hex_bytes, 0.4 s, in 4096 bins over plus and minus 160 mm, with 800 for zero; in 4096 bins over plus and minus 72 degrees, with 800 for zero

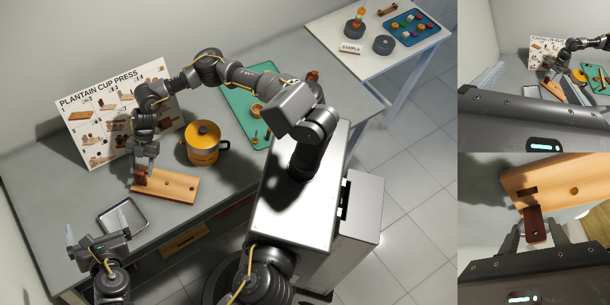R -252 1346 751, -11 84 -52, 98 -1 -21, 54. L -276 968 396, -39 34 86, 92 5 39, 110. Base. Camera 1435, 4 85 53, 100 -5 0

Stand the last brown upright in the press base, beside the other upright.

77A80568280080080081B800800800800800800000800800800
